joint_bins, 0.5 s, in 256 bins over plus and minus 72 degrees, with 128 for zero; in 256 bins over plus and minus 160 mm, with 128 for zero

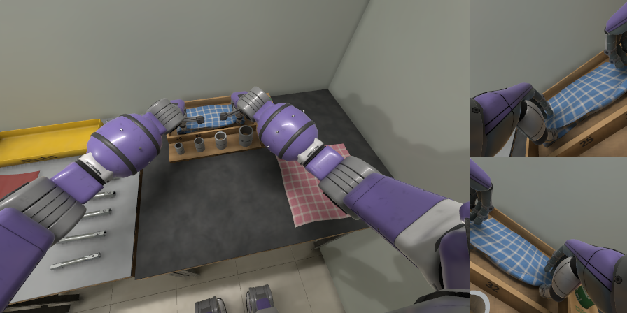R joints 55 17 -38 76 6 -55 38, 641 -125 49, 20 0 -98, 98 -1 20, 27, tips 15 26 124, 21 67 126, 4 67 125, -12 68 121. L joints 68 19 -63 72 10 -55 59, 642 69 50, 20 0 -98, -98 0 -20, 27, tips 15 -26 124, 21 -67 125, 4 -67 125, -13 -67 121. Torso joints 479. Base. Head -11 56. Camera 131 -14 557, 55 -11 -83, -20 -98 0

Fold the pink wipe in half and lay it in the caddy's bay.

124 142 135 156 140 108 124 68 128 128 128 128 128 128 128 128 128 128 128 128 131 129 126 141 130 116 130 70 128 128 128 128 128 128 128 128 128 128 128 128 127 128 128 128 128 128
